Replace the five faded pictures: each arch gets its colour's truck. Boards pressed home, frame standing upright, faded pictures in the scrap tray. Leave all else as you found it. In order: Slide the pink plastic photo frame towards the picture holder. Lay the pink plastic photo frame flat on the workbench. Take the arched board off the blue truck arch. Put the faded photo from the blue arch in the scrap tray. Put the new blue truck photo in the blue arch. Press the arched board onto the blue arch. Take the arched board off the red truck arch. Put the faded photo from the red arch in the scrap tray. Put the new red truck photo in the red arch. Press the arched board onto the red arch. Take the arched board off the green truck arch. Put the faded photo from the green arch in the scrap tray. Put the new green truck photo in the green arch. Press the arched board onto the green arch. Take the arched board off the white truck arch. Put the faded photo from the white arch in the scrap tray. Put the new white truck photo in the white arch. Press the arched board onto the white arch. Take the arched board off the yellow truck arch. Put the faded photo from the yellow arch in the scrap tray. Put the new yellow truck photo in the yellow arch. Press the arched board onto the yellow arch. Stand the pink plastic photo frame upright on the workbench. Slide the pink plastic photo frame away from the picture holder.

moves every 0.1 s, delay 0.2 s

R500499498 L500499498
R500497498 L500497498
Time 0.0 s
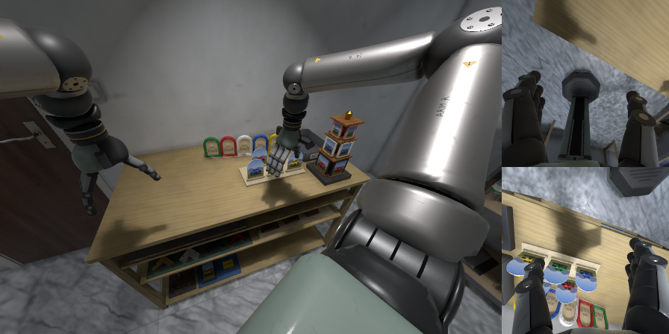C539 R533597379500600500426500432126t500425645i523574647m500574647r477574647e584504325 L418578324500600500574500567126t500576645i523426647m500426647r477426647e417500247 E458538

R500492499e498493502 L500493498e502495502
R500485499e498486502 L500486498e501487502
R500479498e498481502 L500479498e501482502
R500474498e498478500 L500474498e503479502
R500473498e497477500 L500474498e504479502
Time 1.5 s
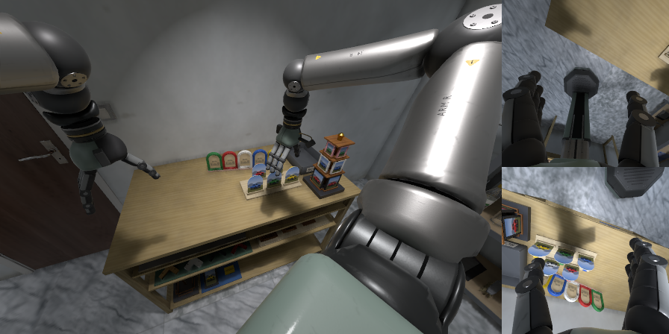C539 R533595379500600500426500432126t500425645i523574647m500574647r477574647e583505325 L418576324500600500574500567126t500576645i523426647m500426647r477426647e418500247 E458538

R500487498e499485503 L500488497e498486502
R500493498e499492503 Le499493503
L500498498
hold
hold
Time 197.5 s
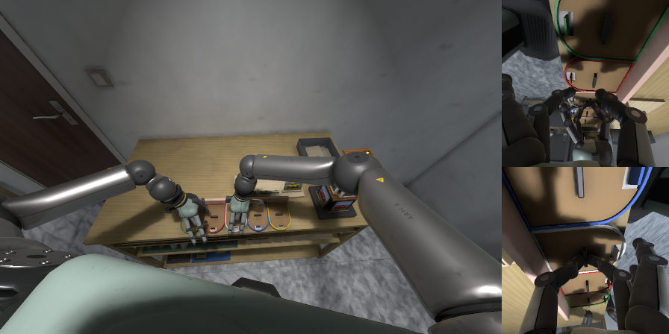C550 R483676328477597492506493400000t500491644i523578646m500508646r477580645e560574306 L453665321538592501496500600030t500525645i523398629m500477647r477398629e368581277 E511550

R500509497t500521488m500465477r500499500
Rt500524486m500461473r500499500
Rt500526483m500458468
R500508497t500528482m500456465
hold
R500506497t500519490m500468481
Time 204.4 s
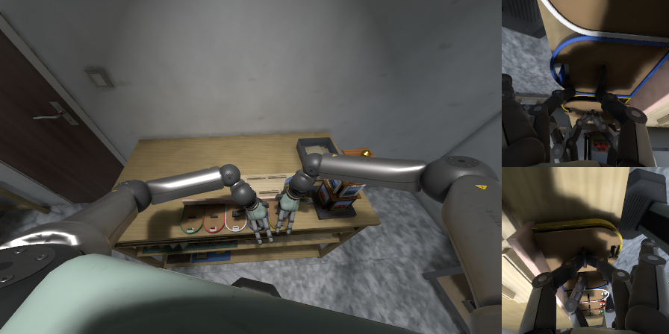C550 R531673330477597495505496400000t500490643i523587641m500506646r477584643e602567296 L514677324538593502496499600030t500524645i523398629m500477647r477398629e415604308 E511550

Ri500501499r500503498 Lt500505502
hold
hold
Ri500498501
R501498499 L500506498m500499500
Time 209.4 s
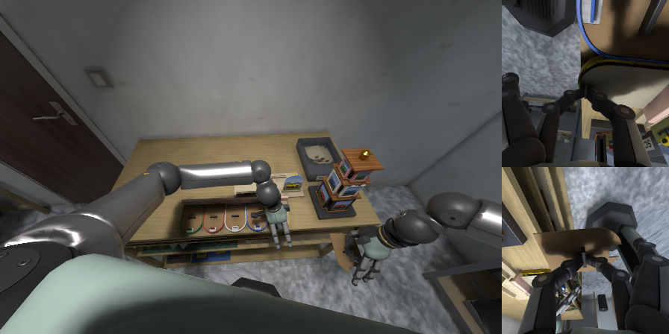C550 R584654285476597499504500400000t500489643i523578645m500506646r477587642e644554235 L531673317531595493499508600000t500509644i523404634m500494646r477405635e436597319 E511550

L498489500i500507504r500504503e501488507
Li500507504e501495503
Li500507504
Li500507504
Li500507503
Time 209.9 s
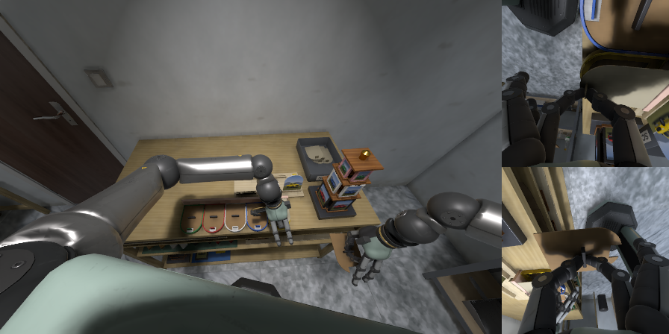C550 R584654285476597499504500400000t500489643i523578645m500506646r477587642e644554235 L531668317531595493499508600000t500509644i523414641m500494646r477413641e436592321 E511550

hold
Rt500512494m500479488 L499493498
L499483497e501484508
L489478504e491476511
L472479516500499500500e473478507
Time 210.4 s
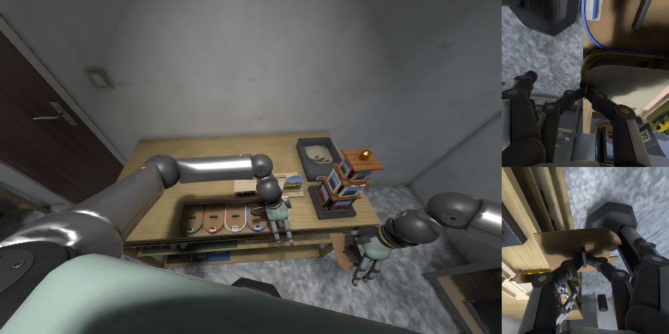C550 R584654285476597499504500400000t500489643i523578645m500506646r477587642e644554235 L531666316531595492498508600000t500509644i523422644m500494646r477411640e436592321 E511550

L459483526499497499500e461475504
L455486534499496499500e458475501
L456488539498496499500e463481497
L461489541498496499500
L466488546499495499500
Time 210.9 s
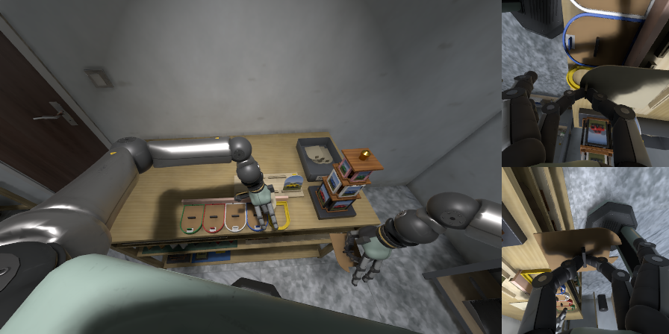C550 R584654285476597499504500400000t500489643i523578645m500506646r477587642e644554235 L514657329532595493494509599000t500509644i523422644m500494646r477411640e421579325 E511550

L472488548499495500500
L477488550499495500500
L483487553500495499500
L490488555500495499500
L496488556499495500500
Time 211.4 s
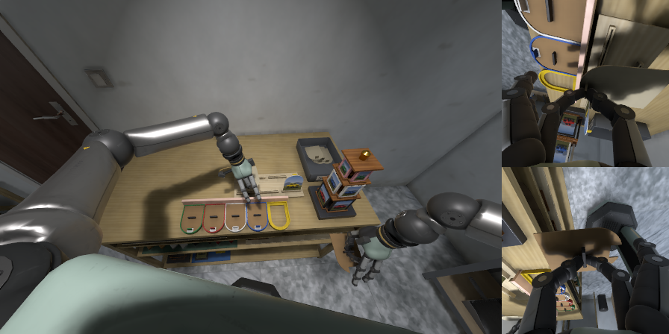C550 R584655285476597499504500400000t500489643i523578645m500506646r477587642e644554234 L498651355534594494485512598000t500509644i523422644m500494646r477411640e411572323 E511550

L502489553499496500500e540482515
R500499499 L507490553499496499500e550476515
L510490550500496500500e560475513
L510492541e564481507
L506494526e550489502
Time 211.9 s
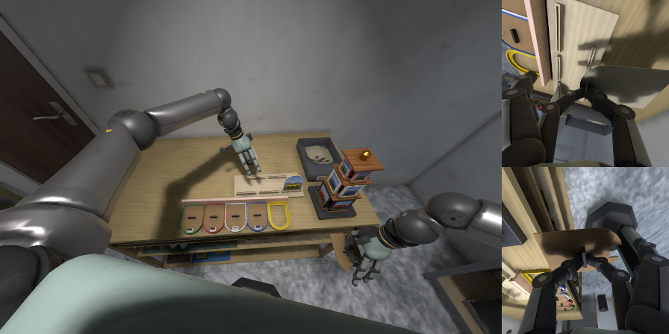C551 R584654285476597499504500400000t500489643i523578645m500506646r477587642e644554234 L499645385536593494478515596000t500509644i523422644m500494646r477411640e428563330 E511550

L502495512e527495500
Re498497504 Le509500499
L497499498501499499500
hold
hold
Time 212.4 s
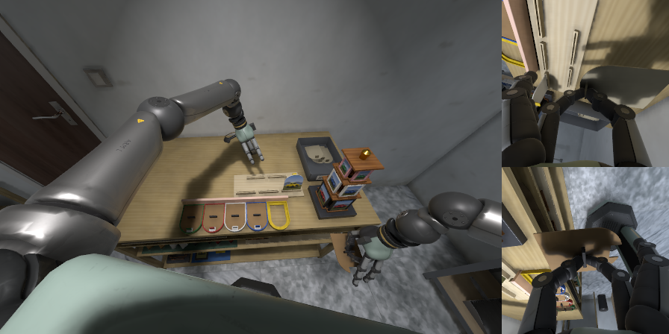C551 R583654285476597499504500400000t500489643i523578645m500506646r477587642e644553234 L501642395535593495477514596000t500509644i523422644m500494646r477411640e447556332 E511550

hold
hold
hold
L498500497
hold
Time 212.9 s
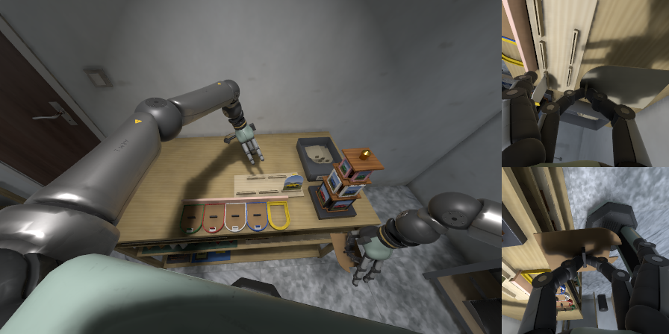C551 R584654285476597499504500400000t500489643i523578645m500506646r477587642e644553234 L501642395536593496476514596000t500509644i523422644m500494646r477411640e445557332 E511550

hold
hold
hold
B505495496
B513486489
B522476480
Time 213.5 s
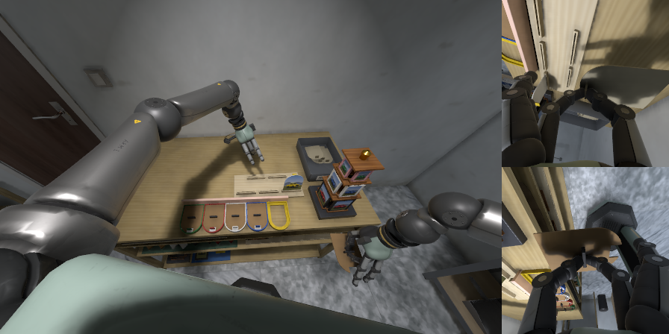C550 R584654285476597499504500400000t500489643i523578645m500506646r477587642e644553234 L501642395536593496476514596000t500509644i523422644m500494646r477411640e445557332 E511550

B529467473
B535460468
L503499499 B538456465
B540454463
B540453462
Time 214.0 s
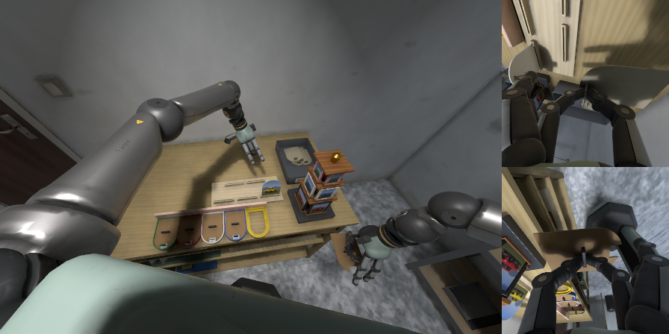C551 R584654285476597499504500400000t500489643i523578645m500506646r477587642e641553235 L502643395536593495476514596000t500509644i523422644m500494646r477411640e442557329 E511550

B539456463
B534462468
B529467473
L497499497500500500500 B520476481
B513485488
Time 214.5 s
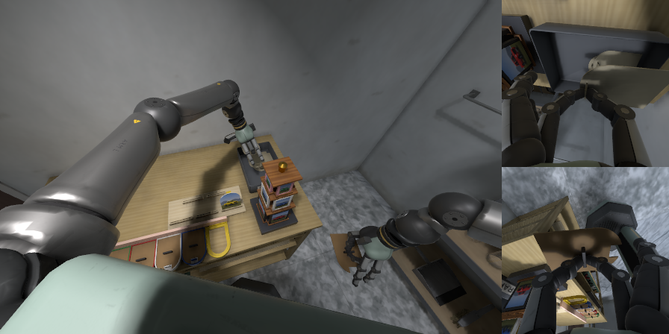C551 R583654285476597499504500400000t500489643i523578645m500506646r477587642e641553234 L501643395536593495476514596000t500509644i523422644m500494646r477411640e441557329 E511550

L495497496
hold
hold
hold
hold
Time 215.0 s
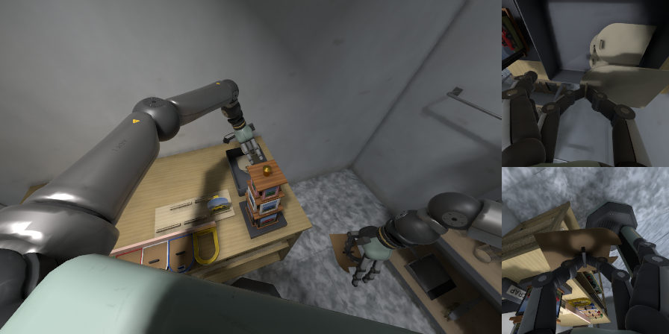C550 R583654285476597500504500400000t500489643i523578645m500506646r477587642e644553234 L500642395536593495476514596000t500509644i523422644m500494646r477411640e445557332 E511550

hold
hold
hold
hold
hold
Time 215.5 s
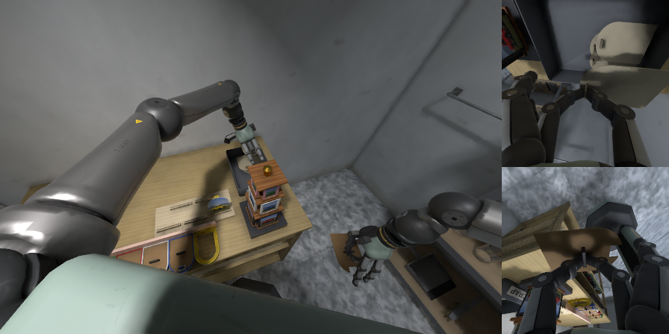C551 R583654285476597499504500400000t500489643i523578645m500506646r477587642e644553234 L501642395535593495476514596000t500509644i523422644m500494646r477411640e445557331 E511550

L499508497
L500519497501500501500
L499529496502499501500
L498533497
L497536496502499501500
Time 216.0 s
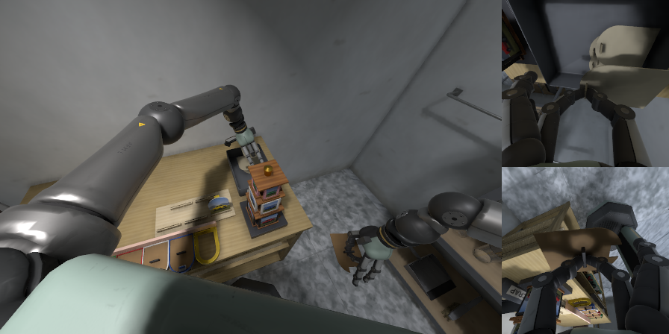C550 R584654285476597499504500400000t500489643i523578645m500506646r477587642e644553234 L501648395535594496476513596000t500509644i523422644m500494646r477411640e446559331 E511550

L498535496502499501500
L499530496
L500524497501500500500
L499518498
L499512498
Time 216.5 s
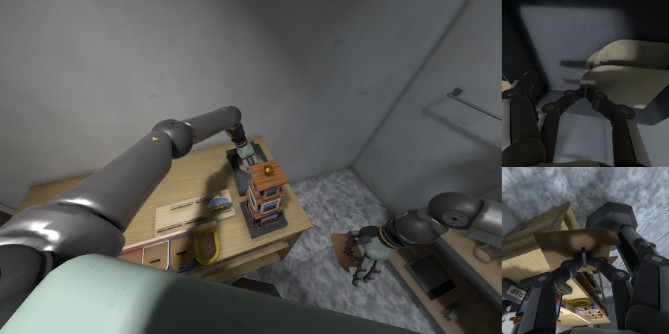C551 R584654285476597499504500400000t500489643i523578645m500506646r477587642e644553234 L501667394534594499474511596000t500509644i523422644m500494646r477411640e449570329 E511550

L498505498501499500500
L498502498
Lt500483491i500500501
hold
hold
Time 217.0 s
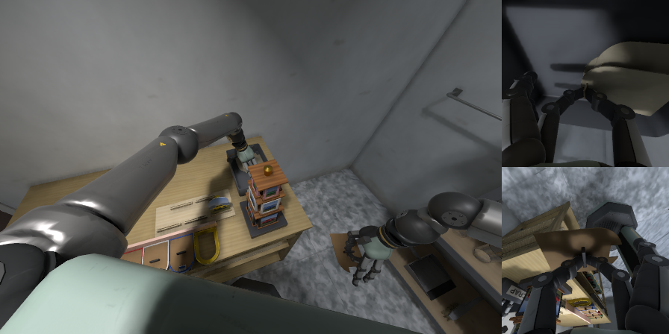C550 R584654285476597499504500400000t500489643i523578645m500506646r477587642e644553235 L501671394533594500474509596000t500508644i523422644m500494647r477411640e452573329 E511550

hold
L498499497t500484492m500529482
L498500497t500493497m500514494
Lt500501500m500500501
L499500498m500499500
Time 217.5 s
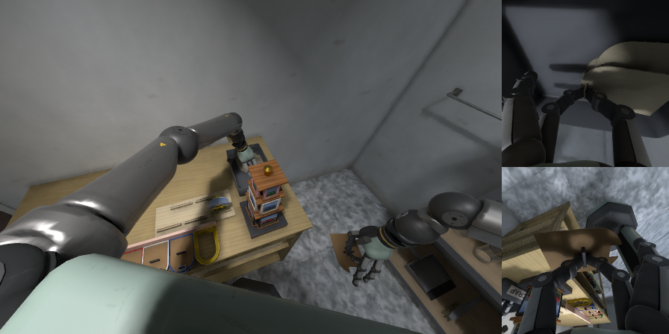C550 R584654285476597499504500400000t500489643i523578645m500506646r477587642e644553234 L501672394534594500474509596000t500508644i523422645m500494647r477411640e452573328 E511550

hold
Lt500500499m500500499
Lt500502499m500499499
L498497498t500506500i500495498m500494499r500497498
L498488498t500512500i500486492m500489499r500494495
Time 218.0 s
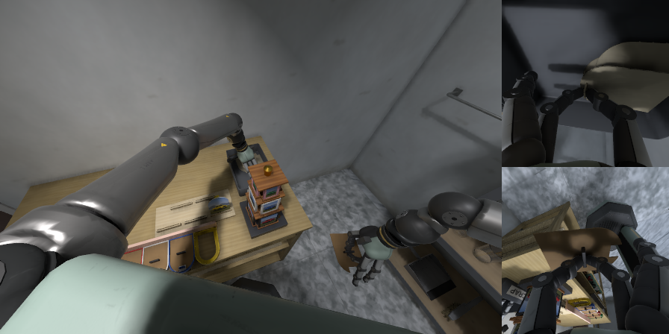C550 R584654285476597499504500400000t500489643i523578645m500506646r477587642e644553234 L501672394534594500474509596001t500510644i523422645m500491647r477411640e453574328 E511550

L498477498t500514501i500486492m500487500r500491493
L498465497t500512501i500487492m500489500r500493495
L496461494499499499500t500507501i500488491m500494500r500493495
L484470484495494493500t500502500i500491493r500496497
L471484472492488487500r500496496
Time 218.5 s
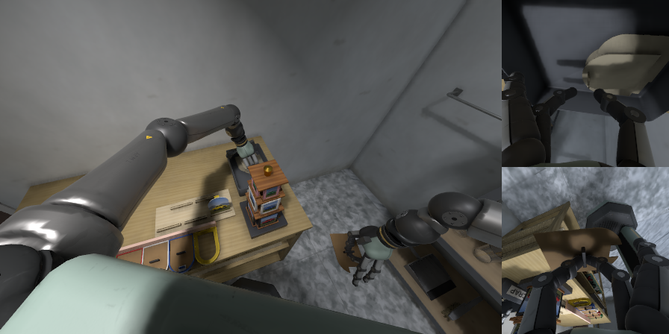C551 R584654285476597499504500400000t500489643i523578645m500506646r477587642e644553234 L501661394534594500474509596028t500523645i523406637m500478646r477406636e446569330 E511550

L462491467488483482500r500496496
L460494464483480478500i500496497
L460496463480480476500
L462497462478481476500
L463498463476483477500
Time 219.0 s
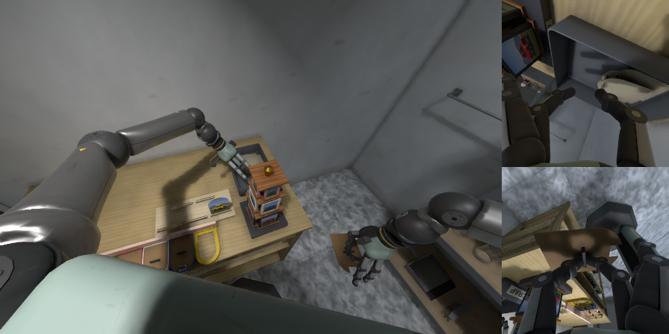C551 R584654285476597499504500400000t500489643i523578645m500506646r477587642e645553234 L486653378560580494455539580030t500524645i523399631m500477646r477404635e409572322 E511550

L463498463475485477500
L462498463474486477500
L462498463473489478500
L462499462471491478500
L463499462471493479500
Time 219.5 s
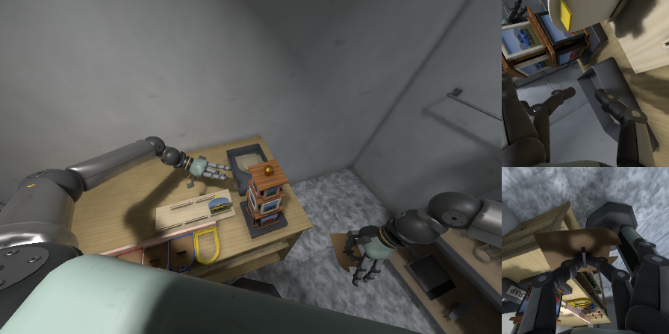C550 R584654285476597499504500400000t500489643i523578645m500506646r477587642e645553235 L466651358589544489463585538030t500524645i523398629m500477646r477404635e384583300 E511550

L468499466479496484500
L475498473490499492500
L485498483496500497500
hold
L501500498
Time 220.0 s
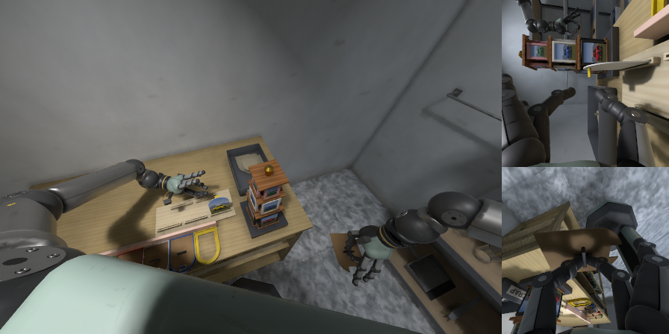C550 R584654285476597499504500400000t500489643i523578645m500506646r477587642e645553235 L450649341598515486486599502030t500524645i523398629m500477646r477404635e376586289 E511550

hold
hold
hold
L501499499
hold
hold
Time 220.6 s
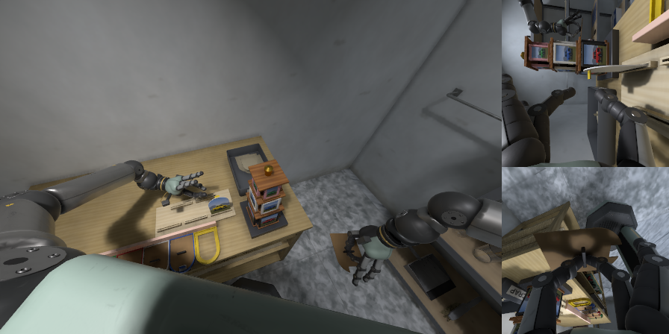C550 R584654285476597499504500400000t500489643i523578645m500506646r477587642e645553235 L449649341598514486486599502030t500524645i523398629m500477646r477404635e376586288 E511550

hold
L511503496500499500500t500498500m500503500r500493494
L522506492500498500500t500496500m500504500e498510488
L524507489500497500500m500504500r500494495
L520505491500497500500t500496500m500504500
L517504494500498500500t500496500m500504500
